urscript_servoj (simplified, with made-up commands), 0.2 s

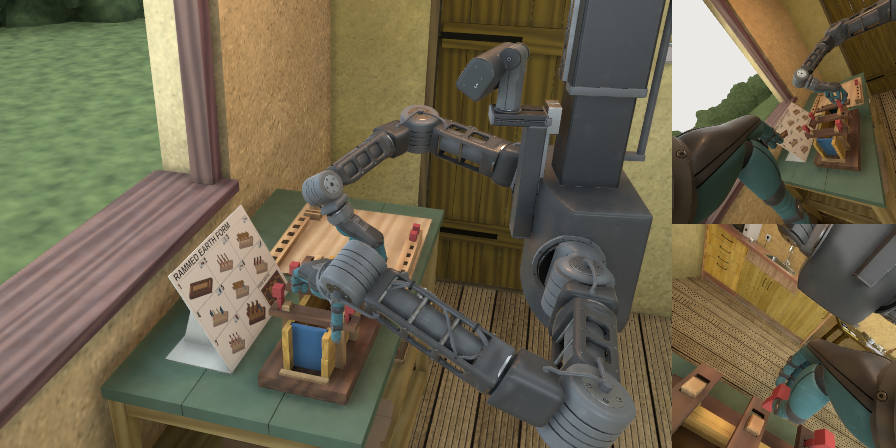R joints 101 35 -105 94 133 -95 -113, 427 -126 251, 0 0 -100, -98 19 0, 17, tips 15 30 124, 24 62 125, 6 63 125, -10 43 56. L joints 97 85 -75 107 128 -68 -37, 470 328 433, 13 -23 -96, -48 84 -26, 96, tips 15 12 123, 21 -106 124, 4 -106 125, -13 -107 122. Torso joints 398. Base. Camera 339 1294 1104, 10 -88 -46, -99 -12 0
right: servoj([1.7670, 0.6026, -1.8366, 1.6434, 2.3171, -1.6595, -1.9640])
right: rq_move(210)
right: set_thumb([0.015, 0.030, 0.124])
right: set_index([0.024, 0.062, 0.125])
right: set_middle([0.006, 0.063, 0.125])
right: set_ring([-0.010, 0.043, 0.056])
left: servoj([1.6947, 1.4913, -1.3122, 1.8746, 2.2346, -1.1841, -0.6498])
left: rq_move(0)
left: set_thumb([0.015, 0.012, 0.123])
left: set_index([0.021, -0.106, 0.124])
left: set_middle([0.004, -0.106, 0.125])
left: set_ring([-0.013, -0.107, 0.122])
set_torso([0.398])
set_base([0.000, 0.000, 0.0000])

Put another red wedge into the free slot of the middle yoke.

right: servoj([1.7553, 0.6144, -1.8420, 1.6552, 2.2899, -1.6340, -1.9606])
right: rq_move(249)
right: set_thumb([0.016, 0.046, 0.119])
right: set_index([0.023, 0.055, 0.122])
right: set_middle([0.006, 0.054, 0.122])
